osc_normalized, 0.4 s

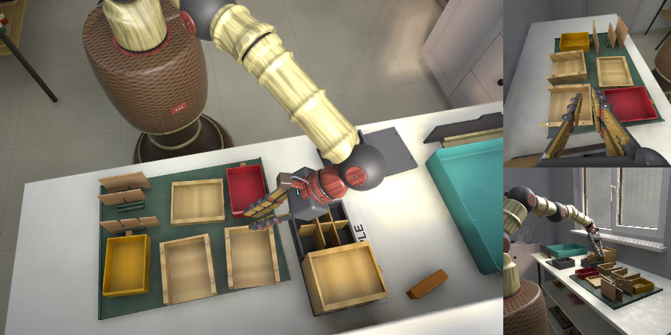R 730 -30 132, -30 -59 -75, -89 46 -1, 21. Camera 939 -174 853, -40 25 -88, 55 84 -1

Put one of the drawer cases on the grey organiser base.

[0.007, 0.000, -0.034, 0.000, 0.000, 0.000, 0.69]
